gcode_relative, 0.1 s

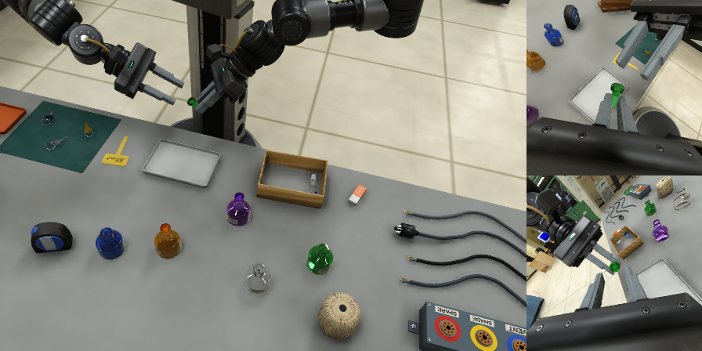R 480 219 992, -25 88 -41, 91 6 -42, 36. L 457 275 960, 44 -51 -74, -77 -64 -1, 12. Camera 1121 701 1613, -62 -23 -75, -43 90 8

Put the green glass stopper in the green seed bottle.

T2 G91 G1 X-0.4 Y-1.1 Z0.0 A0.0 B0.0 C0.0 S0.1
